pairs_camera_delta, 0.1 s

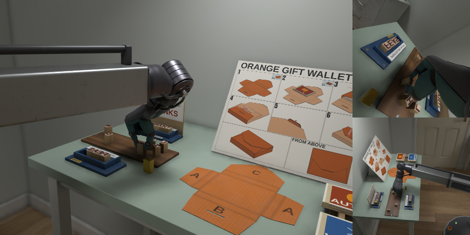R -97 74 782, 5 89 45, -86 -20 48, 1, tips 15 33 121, 16 62 122, 6 35 84, -9 31 76, -17 31 67. Base. Camera 343, 6 -95 -29

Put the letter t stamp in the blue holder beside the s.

position x=+1 y=-11 z=-4 grip=-1 thumb thumb_x=+5 thumb_y=+35 thumb_z=-20 index index_x=+7 index_y=-36 index_z=-17 middle middle_x=+0 middle_y=-2 middle_z=-4 ring ring_x=+0 ring_y=-1 ring_z=-4 little little_x=+1 little_y=+0 little_z=-4 | base forward=+0 left=+0 turn_left=+0.0
